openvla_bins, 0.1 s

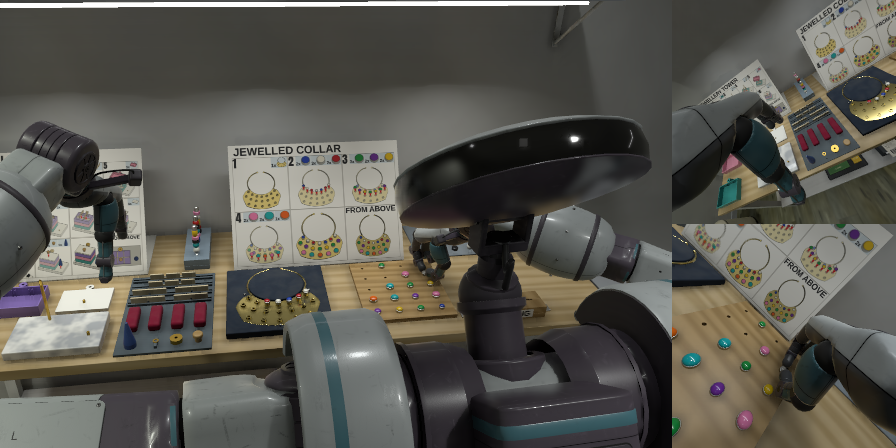R 216 118 1445, -5 85 52, -47 -48 74, 0, tips 24 44 133, 27 70 135, 9 54 88. L -390 46 1048, -2 88 47, 18 47 -87, 119, tips 21 14 152, 30 -130 154, 6 -130 154. Base. Camera 795, 2 -88 -47

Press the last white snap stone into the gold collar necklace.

128 126 127 128 128 128 0 128 128 128 128 128 128 128 128 127 128 128 128 128 128 128 255 128 128 128 128 128 128 128 128 128 128 128 128
